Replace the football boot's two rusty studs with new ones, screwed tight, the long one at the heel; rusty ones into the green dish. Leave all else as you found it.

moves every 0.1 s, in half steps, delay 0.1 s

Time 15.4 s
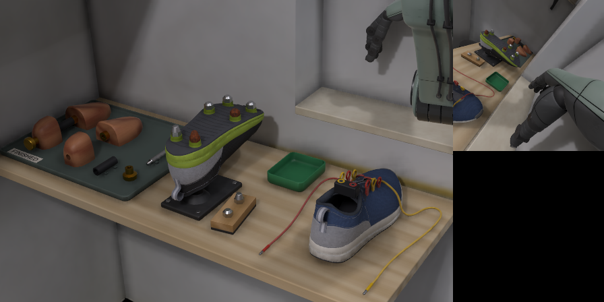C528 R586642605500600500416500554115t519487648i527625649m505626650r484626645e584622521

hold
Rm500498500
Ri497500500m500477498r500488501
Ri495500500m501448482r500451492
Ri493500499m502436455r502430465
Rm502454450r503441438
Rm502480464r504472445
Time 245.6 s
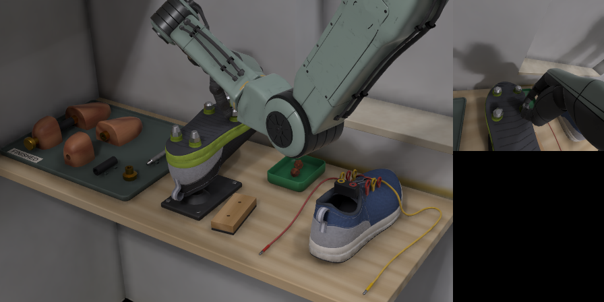C528 R501663598495598517596500527004t519540648i523570651m508554576r486551567e527626509

R497498503500496500500t502505499i500495499
R497498503500480500500t499500500i501500500
R499498504498460500500t500499500i502500500
R501498502498440500500t500499500i501500500
R502498500498426500500t500499499i500500499
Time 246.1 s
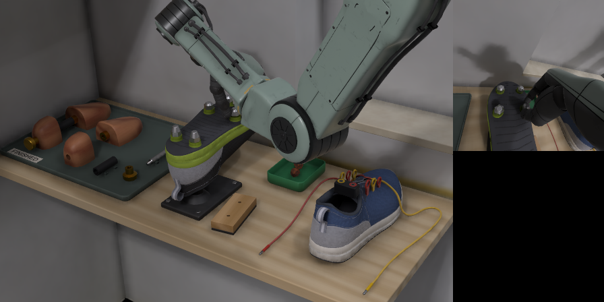C528 R501663598493599515591500541006t518538649i523573651m508554576r486551567e529628507

R502498500498422500500t500497499i500502499
R501498502497424497500t500493500i499507499m500499504r500499504
R501500502497426495500t501493500i498507499m500498508r500497507
R500500502498426493500t501497500i498504499m500498509r500497508
R500502502498428491500t501502500i499500500m499500507r500499507
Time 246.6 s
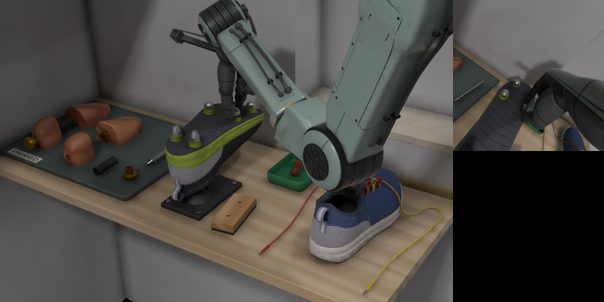C528 R501662599488599505542501591015t519532648i522579650m508552580r487550571e541635498

R500500502500430492500i499499500m499501506r500500505
R498500501500432492500i499499500m500500503
R498500501500434490500m500500503r500500502
R498502500502432490500
R498502500504432491500i500499500
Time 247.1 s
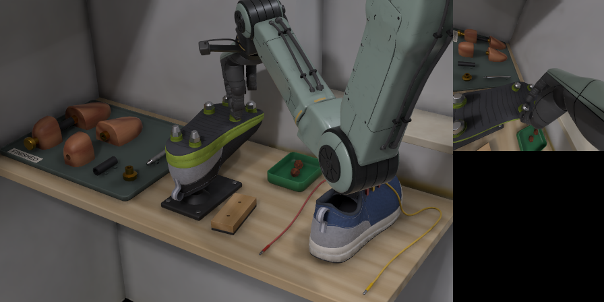C528 R501662599497600499477500597013t520533648i520580650m508552589r487548579e546636498

R499500498504432491500
R499500498506432491500
R499500498508430494500
R500500498507428496500
R500502498507428496500
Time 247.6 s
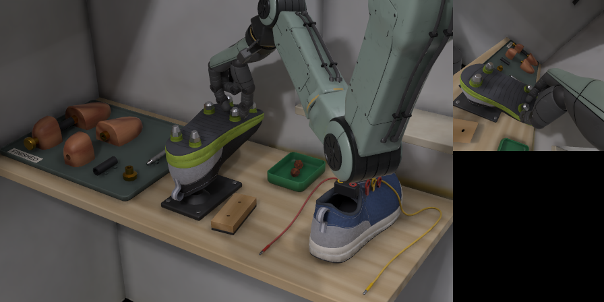C528 R500662599505600506422500563013t520533648i521579650m508552590r487548579e549634503

R500502498507426498500
R502502499507422498500
R504500499506420499500
R502502499504422501500
R502502500502434500500
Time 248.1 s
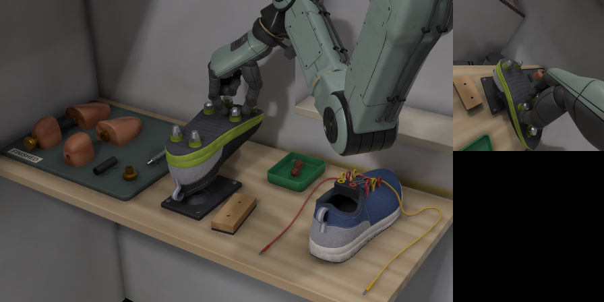C528 R500663599499599516400500496013t520533648i521579650m508552590r487548579e549629515

R502500500500452500500
R502500499498474500500
R500500498
hold
R500500500500500500500
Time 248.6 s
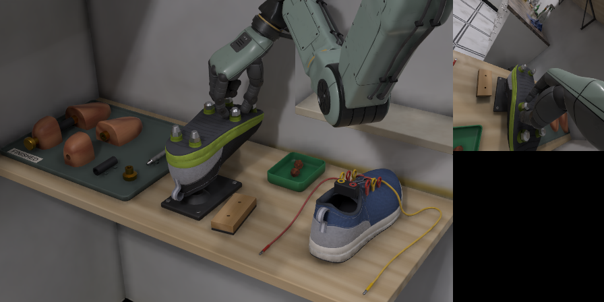C528 R501663599492599515409499459013t520533648i521579650m508552590r487548579e548623524

R500500500
Rt500501500i500499500
Rt500504500i500495500
R500500500500502500500
Rt500504500i501495500
R500500500500502500500t500503500i501495500
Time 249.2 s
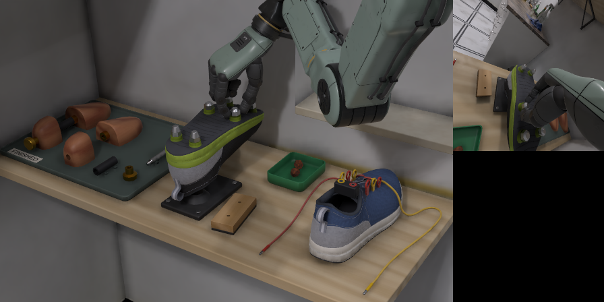C528 R501663599492599515409499460008t520537648i521575650m508552590r487548579e548623524

Rt500503500i501495500
R500500500500506500500t500504500i499500500
R500500500500520500500t500505499i500493498m500500499r500500499
R500500500498538500500t501512496i502486495m500500496r500500497
R498500500498560500500t502517494i504480493r500500496
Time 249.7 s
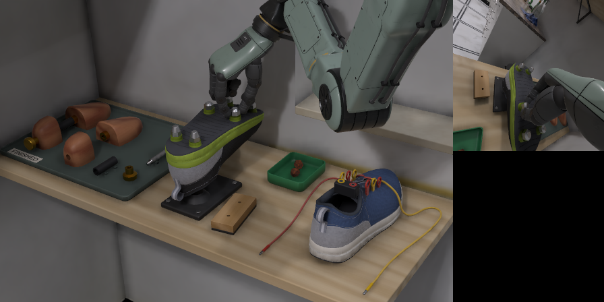C528 R501663599494599516405499470004t519539649i521573650m508552589r487548579e548624523

R498500500497574497500i503481493m500500496
R498500500494578499500t502518494i503481493m500500496r500500497
R498500501494578501500m500500496r500500497
R500498502493576502500m500500496r500500497
R500498502493574504500t503518494m500500496r500501497
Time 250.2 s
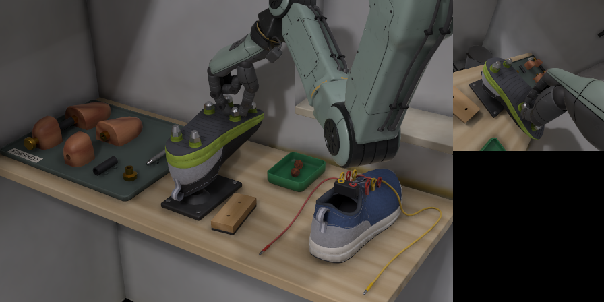C528 R500663599505599510408500538003t519540648i522571650m508552582r487548573e549632509

R500498502492572506500
R500498500494570507500m500500496r500501497
R502498500494568507500
R502498500494568509500t504518494m500501497r500501497
R502498500496568509500
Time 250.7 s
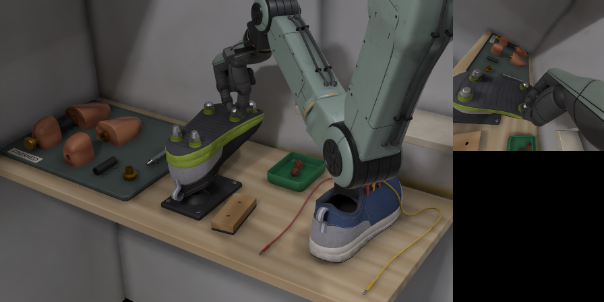C528 R501663599501600500452500588003t519540648i522571650m508553577r487550569e548635500

R500498500498566510500
R500498500500566510500r500501499
R500498498500568510500
R500498498500568508500
R499498498502570509500
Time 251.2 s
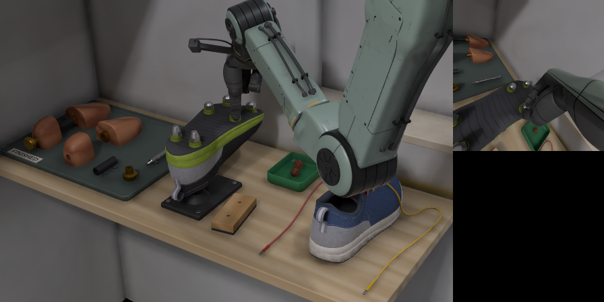C528 R501663599490600501514501599004t519540648i522571650m508554576r486551567e545636496

R499498498502572507500
R499498498503574505500
R496498499503576503500
R496498499501578502500
R496498499502578500500
